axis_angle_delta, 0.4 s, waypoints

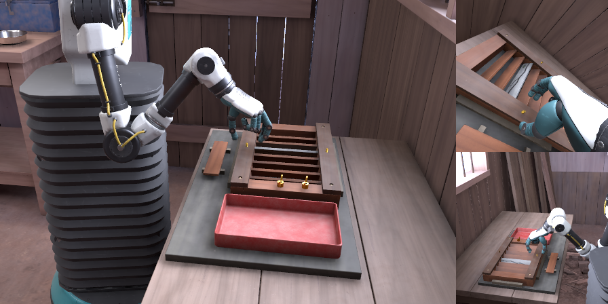R 401 -275 101, 2 -1 -100, 98 -22 2, 54, tips 15 12 124, 24 81 125, 7 81 125, -10 40 66, -22 39 59. Base. Camera 247 -1334 603, 9 88 -46, 100 -9 1

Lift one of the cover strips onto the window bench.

position: 0.0 0.2 -3.0; gripper: 5.4; thumb: 0.0 0.0 0.0; index: 0.0 0.1 0.0; middle: 0.0 0.0 0.0; ring: 0.0 0.0 -0.1; little: 0.0 0.0 0.0
base: 0.0 0.0 0.0
